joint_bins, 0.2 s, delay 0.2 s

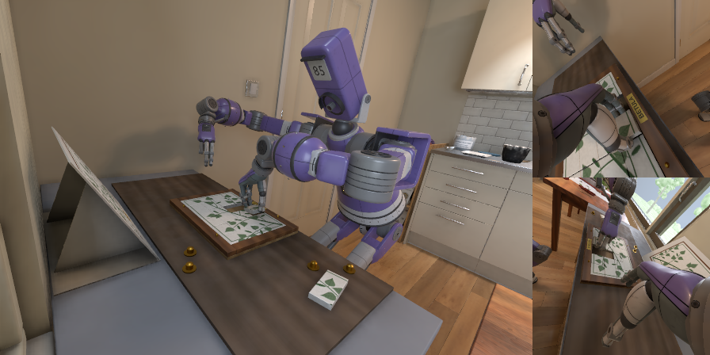R joints 140 79 -92 97 123 -77 -52, 481 -333 130, 0 0 -100, 36 93 0, 96, tips 15 -11 123, 24 105 124, 6 105 125, -10 40 66. L joints 128 28 -91 114 88 -63 6, 430 -42 45, -3 19 -98, -15 97 19, 45, tips 15 -16 124, 24 -76 125, 7 -76 125, -10 -42 56. Torso joints 254. Base. Camera 838 597 383, -54 -79 -30, -84 54 11

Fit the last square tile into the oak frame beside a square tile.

128 128 128 128 128 128 128 255 128 128 128 128 128 128 128 128 128 128 128 128 128 128 128 128 128 128 128 79 128 128 128 128 128 128 128 128 128 128 128 128 128 128 128 128
